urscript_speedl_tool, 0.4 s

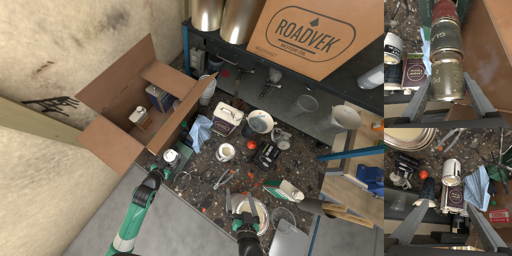R 202 619 -63, 14 64 75, -98 0 17, 80. L -104 668 116, 27 64 72, -94 1 35, 59. Base. Head 10 69. Camera 943, 0 93 36, 100 0 0

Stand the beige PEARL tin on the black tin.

speedl(in_tool([0.000, 0.000, 0.000, 0.00, 0.00, 0.00]), a=5) # right
rq_move(0) # right
speedl(in_tool([0.012, 0.000, 0.011, 0.00, 0.00, 0.00]), a=5) # left
rq_move(98) # left
set_base([0.000, 0.000, 0.000])
set_head([0.00, 0.00])
